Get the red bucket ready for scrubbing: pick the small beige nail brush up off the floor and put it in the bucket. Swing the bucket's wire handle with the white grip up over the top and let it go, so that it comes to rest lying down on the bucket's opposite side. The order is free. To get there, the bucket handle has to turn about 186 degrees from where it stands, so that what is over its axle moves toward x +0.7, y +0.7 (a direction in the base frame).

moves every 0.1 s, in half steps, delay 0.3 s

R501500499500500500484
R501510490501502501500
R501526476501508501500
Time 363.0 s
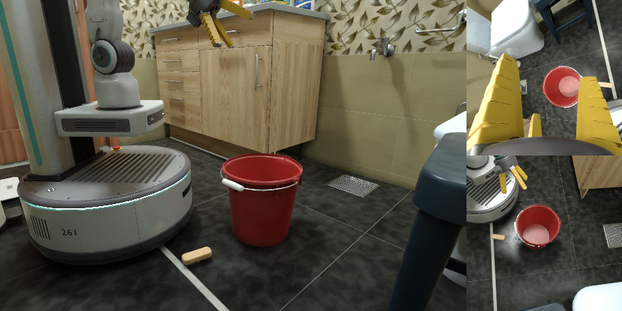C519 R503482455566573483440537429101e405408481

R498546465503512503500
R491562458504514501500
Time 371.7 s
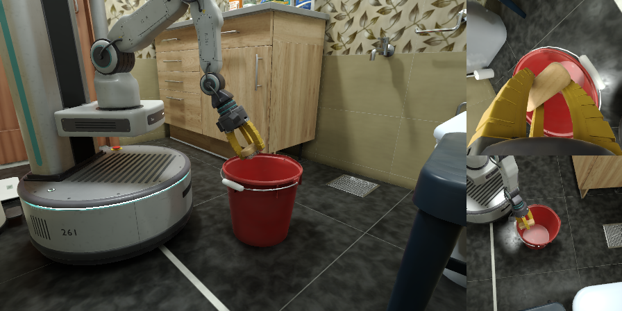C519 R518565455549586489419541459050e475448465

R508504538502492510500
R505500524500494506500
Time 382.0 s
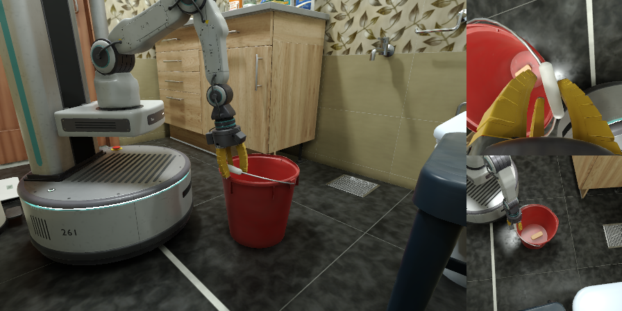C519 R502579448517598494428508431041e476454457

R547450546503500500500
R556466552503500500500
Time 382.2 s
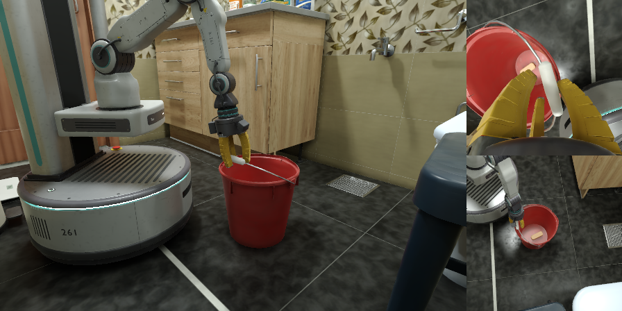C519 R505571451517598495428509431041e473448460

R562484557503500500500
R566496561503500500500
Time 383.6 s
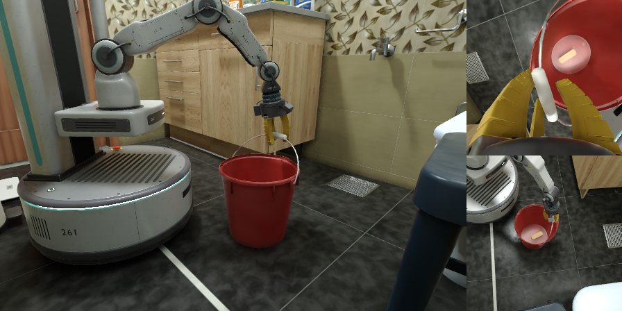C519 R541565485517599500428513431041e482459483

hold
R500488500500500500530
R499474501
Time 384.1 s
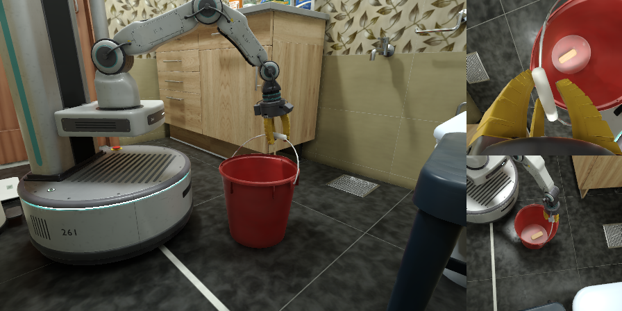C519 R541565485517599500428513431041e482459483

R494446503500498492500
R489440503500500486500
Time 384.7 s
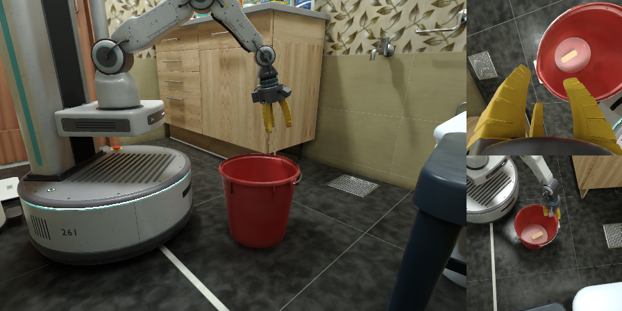C519 R540551486523597501430517431069e476448484

R484472499501500479500
R486474500501500482500
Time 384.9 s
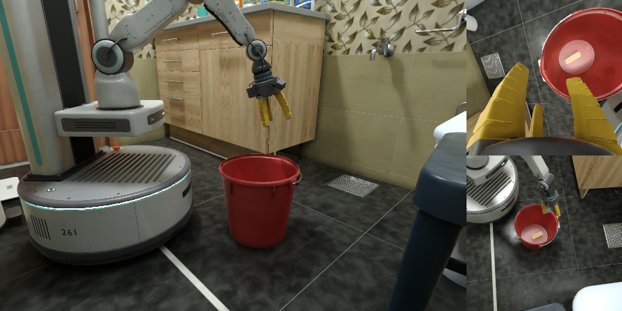C519 R538546486532595501432524431072e471441484

R487476499500500483500
R489478497501500484500
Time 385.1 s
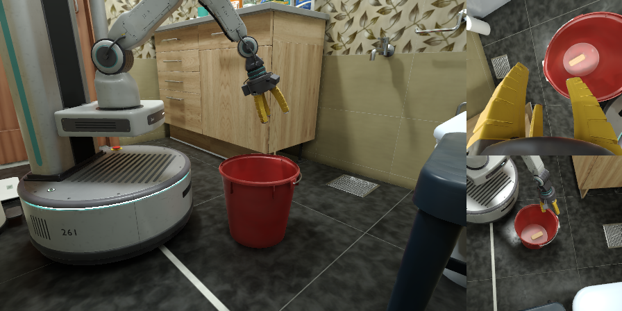C519 R536542486541591502435531431072e467436483

R490482499501500487500
R492484500500500489500
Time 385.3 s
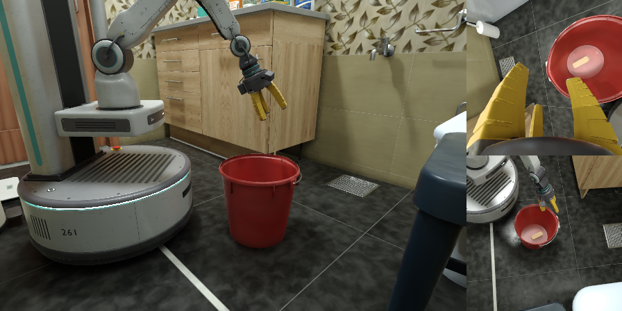C519 R534539486547588502437535431072e464433483

R494490500
R499496499500500497500
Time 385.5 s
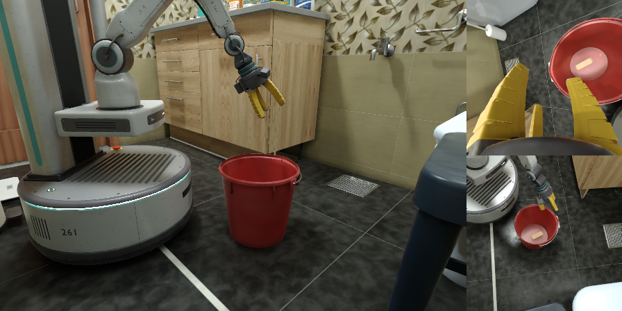C519 R533537486553585502439539431072e462431483

hold
hold
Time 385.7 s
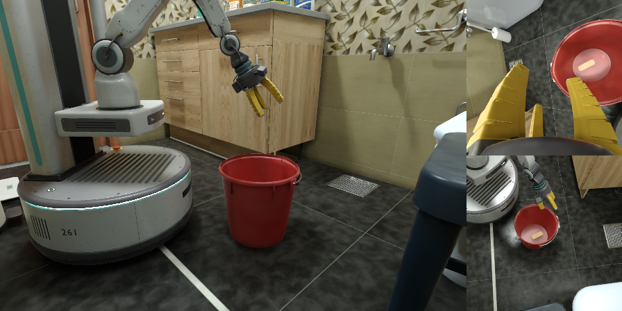C519 R532535486556583502441542431072e461430483

hold
hold
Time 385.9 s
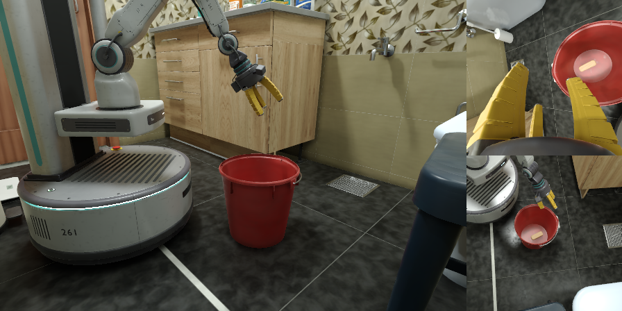C519 R532534486557582502442543431072e460429483

hold
hold
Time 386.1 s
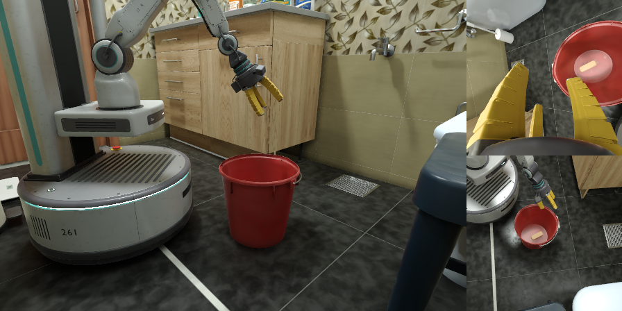C519 R532534486558582502442543431072e460429483

hold
hold
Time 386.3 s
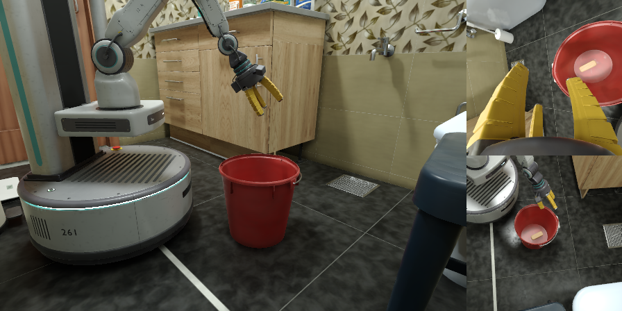C519 R532534486557582502442543431072e460429483

hold
hold
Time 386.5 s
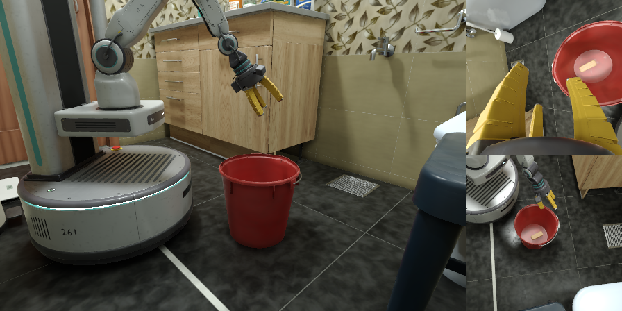C519 R532534486557582502442543431072e460429483

hold
hold
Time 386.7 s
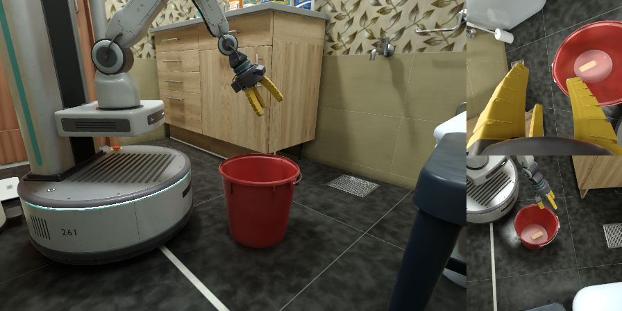C519 R532534486557582502442543431072e460429483

done
